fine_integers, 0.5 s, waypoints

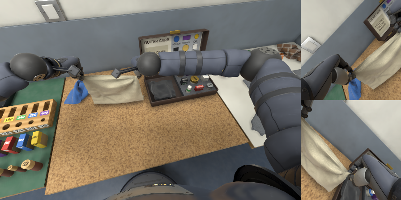R 570 -16 191, 19 0 -98, 96 20 19, 0, tips 14 41 123, 17 52 124, 7 45 63, -10 43 56, -22 42 51. L 569 228 217, 19 -1 -98, -96 22 -19, 0, tips 16 -40 125, 16 -53 126, 6 -45 63, -10 -43 56, -22 -42 51. Base. Head -8 55. Camera 122 -10 625, 57 -8 -82, -14 -99 0
56986,-1555,19067,18943,23109,1878,0,1372,4146,12256,1750,5183,12387,651,4497,6262,-1006,4316,5585,-2178,4213,5058,56918,22815,21735,-18641,23389,-1862,0,1631,-4027,12479,1637,-5283,12583,647,-4498,6261,-1045,-4265,5572,-2199,-4173,5111,0,0,0,-1403,9580

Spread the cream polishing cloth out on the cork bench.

53490,-1711,15279,18874,22913,1935,0,1899,6894,10882,2201,2546,10820,646,4472,6318,-1021,4342,5576,-2093,4139,5111,52975,23038,17671,-18511,23263,-1993,0,1925,-7535,10651,2318,-1919,10598,646,-4422,6317,-1066,-4287,5535,-2156,-4172,5114,0,0,0,-1430,9574
